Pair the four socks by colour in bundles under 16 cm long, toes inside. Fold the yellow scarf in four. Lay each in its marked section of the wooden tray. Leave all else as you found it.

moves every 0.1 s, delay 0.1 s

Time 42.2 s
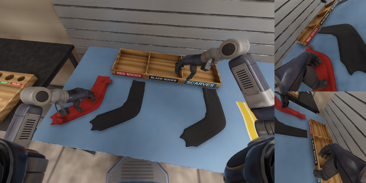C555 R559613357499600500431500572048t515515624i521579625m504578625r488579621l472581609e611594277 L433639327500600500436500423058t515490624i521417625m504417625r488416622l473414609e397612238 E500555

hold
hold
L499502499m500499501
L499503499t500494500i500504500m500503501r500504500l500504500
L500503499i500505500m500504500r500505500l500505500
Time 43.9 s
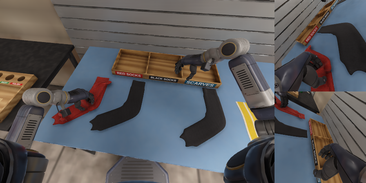C555 R559613357499600500431500572048t515515624i521579625m504578625r488579621l472581609e611594278 L433640327500600501436501423034t515480624i521430625m504431625r488434622l473431609e398613237 E500555

Lt500495500i500504500r500505500l500505500
Lt501495500i500504500m500504500r500506500l500505500
Lt501494500i500504500m500504500r500506500l500505500
Lt501494500i500504500m500504500r500506500l500505500
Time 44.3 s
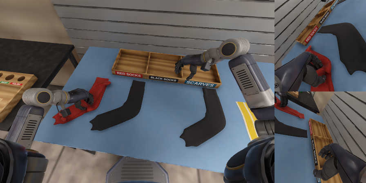C555 R559613357499600500431500572048t515515624i521579625m504578625r488579621l472581609e611594278 L433640327500600501436501423026t514476625i521434625m504435625r488440622l472437609e398613237 E500555

Lt500494500i500504501m500504501r500506500l500505500
Lt500494500i500504501m500504501r500506500l500505500
Lt500494499i500505500m500504500r500506499l500505500
Lt500493500i500507500m500505500r500506499l500506500
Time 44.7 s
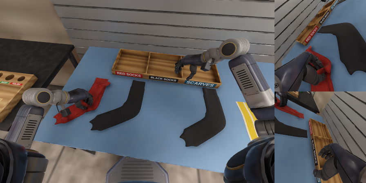C555 R559613357499600500431500572048t515515624i521579625m504578625r488579621l472581609e611594278 L433640327500600501436501423016t515471625i521439626m504440625r488447622l472443609e398613237 E500555

Lt500493500i500506500m499505500l500506500
Li500506500m500504500
Lt501497499i500507499m500505500
Li500508499m500506500
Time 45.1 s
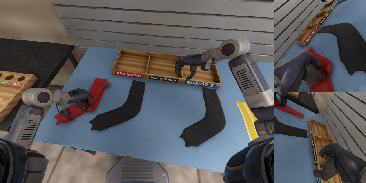C555 R559613357499600500431500572048t515515624i521579625m504578625r488579621l472581609e611594278 L433640327500600501436501423007t514467626i521445626m504445626r487452622l472450609e398613237 E500555

Li500503499
Li500501499m500506499
Lt501487497i499506498m500502499
Lt503473491i499512495m501505497
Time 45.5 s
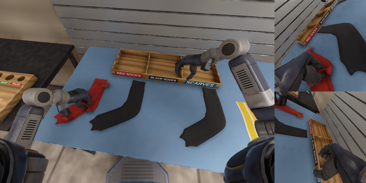C555 R559613357499600500431500572048t515515624i521579625m504578625r488579621l472581609e611594277 L433640327500600501436501423005t515470625i521450625m504450626r487453621l472451609e397613237 E500555

Lt504462484i498518492m501508495
Lt505460481i498520490m501509494
hold
Lt505461481i497521490m500510495
L499502499
L499495499
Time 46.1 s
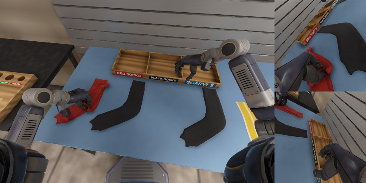C555 R559613357499600500431500572048t515515624i521579625m504578625r488579621l472581609e611594278 L433640327500600500436500423002t515466625i521449626m503449625r487452622l472451609e397613237 E500555

L500485500m502511495
L500471500501499500500t505461481
L500460499502499499500
L501455499505498496500t505460481i497522489e488488507
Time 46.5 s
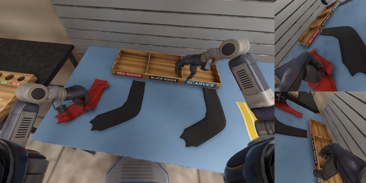C555 R559613357499600500431500572048t515515624i521579625m504578625r488579621l472581609e611594277 L433631327500600501437501422002t515467625i522449626m501450626r487453621l472451609e395611239 E500555

L503454502508496494500e492491504
L505454506509495493500e493492507
R500500499 L508455509509495493500e493492512
L510458512509496494500e492492515
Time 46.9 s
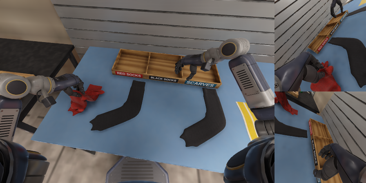C555 R559613357499600500431500572048t515515624i521579625m504578625r488579621l472581609e611594277 L435611329509599513442515420002t514466625i521448626m501449626r487453621l472451609e391607242 E500555

L511461514509496494500e494493517
L510468513509496494500e497496514
L508477509507496495500e499499509
L504487504504498497500e500500505
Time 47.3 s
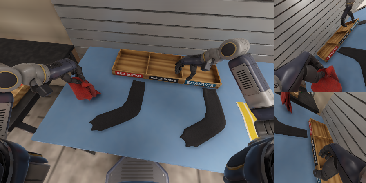C555 R559613357499600500431500572048t515515624i521579625m504578625r488579621l472581609e611594277 L439595336516595526449531420002t514465625i521448626m501449626r487453621l472451609e388603249 E500555

L501496501e500501501
Le500501500
L500500499
hold
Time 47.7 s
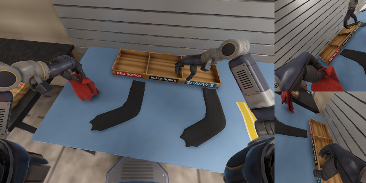C555 R559613357499600500431500572048t515515624i521579625m504578625r488579621l472581609e611594277 L440593337517594529450533420002t514465625i521448626m501449626r487453621l472451609e388603250 E500555

hold
hold
hold
hold
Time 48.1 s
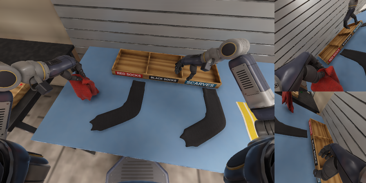C555 R559613357499600500431500572048t515515624i521579625m504578625r488579621l472581609e611594277 L440593337517594528450533420002t514465625i521448626m501449626r487453621l472451609e388603250 E500555

hold
hold
hold
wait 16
L508496506501499499500
